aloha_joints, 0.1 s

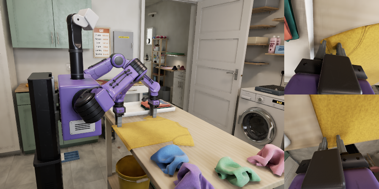R joints 122 -18 63 96 -40 -64 112, 301 152 854, 0 0 -100, 1 -100 0, 32. L joints 126 -1 1 77 14 -57 18, 592 230 854, 0 1 -100, 0 -100 -1, 36. Torso joints 698. Base. Camera -40 -996 1357, 39 89 -24, 92 -40 2
[2.199, -0.023, 0.024, 1.346, 0.251, -0.996, 0.310, 0.39, 2.124, -0.318, 1.101, 1.669, -0.690, -1.122, 1.958, 0.34, 0.698, 0.000, 0.000, 0.000]

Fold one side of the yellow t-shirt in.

[2.193, -0.029, 0.026, 1.343, 0.251, -0.994, 0.315, 0.32, 2.115, -0.315, 1.096, 1.668, -0.689, -1.119, 1.951, 0.31, 0.698, 0.000, 0.000, 0.000]
